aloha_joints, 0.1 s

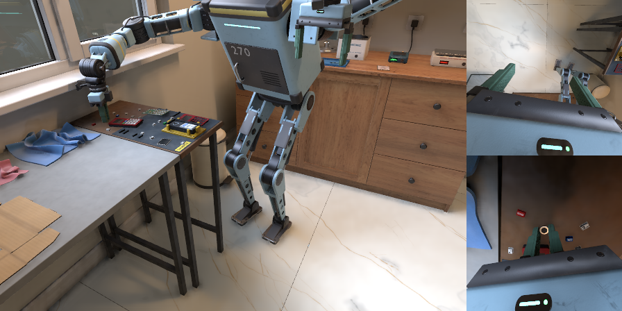R joints 108 52 -97 75 -93 74 -108, 574 -402 774, 0 -1 -100, -74 -68 1, 17. L joints 32 117 13 117 122 -92 30, 366 415 1093, 0 0 -100, 0 -100 0, 110. Torso joints 385. Base. Camera 1106 766 1288, -64 -56 -52, -65 76 -3
[0.563, 2.046, 0.231, 2.040, 2.126, -1.604, 0.519, 1.00, 1.882, 0.900, -1.688, 1.308, -1.624, 1.291, -1.888, 0.16, 0.385, 0.000, 0.000, 0.000]

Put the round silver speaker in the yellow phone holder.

[0.564, 2.045, 0.231, 2.040, 2.125, -1.604, 0.519, 1.00, 1.910, 0.917, -1.680, 1.375, -1.628, 1.326, -1.841, 0.15, 0.385, 0.000, 0.000, 0.000]
